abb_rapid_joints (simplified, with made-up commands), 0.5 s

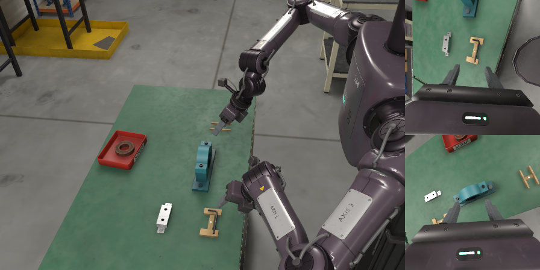R joints 83 62 -104 120 -54 -37 -20, 485 -220 205, 50 0 -87, -32 -93 -19, 60. L joints 53 49 -87 122 -46 -50 49, 417 81 152, 46 -20 -86, -89 -12 -44, 60. Torso joints 912. Base. Camera 354 808 1076, 14 -74 -66, -99 -15 -4
T_ROB_R: MoveAbsJ [82.7,61.7,-104.0,120.5,-53.8,-37.4,-20.0], v10, fine, tool0;
T_ROB_R: g_MoveTo 60.2;
T_ROB_L: MoveAbsJ [53.0,49.4,-86.6,121.5,-45.7,-50.4,49.1], v10, fine, tool0;
T_ROB_L: g_MoveTo 60.4;
Set_torso [912.5];
Set_base [0.0,0.0,0.0];

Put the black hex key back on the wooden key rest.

Stop;
